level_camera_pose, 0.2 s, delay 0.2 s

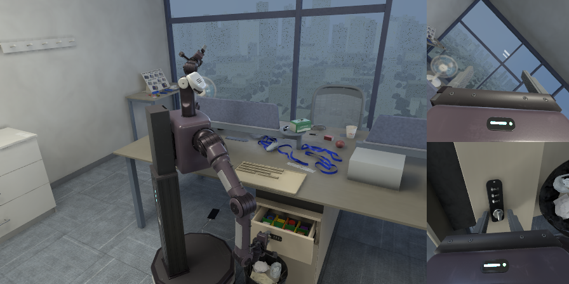R 240 1089 1275, 48 27 83, -14 96 -23, 42. L -100 180 1938, 21 -30 93, 66 -65 -36, 110. Base. Camera 1179, -2 38 93, 100 5 0
R560772569548527583486596477042 L475545735521470593566435464110 B500500500

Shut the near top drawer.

R571773587551505586497600496042
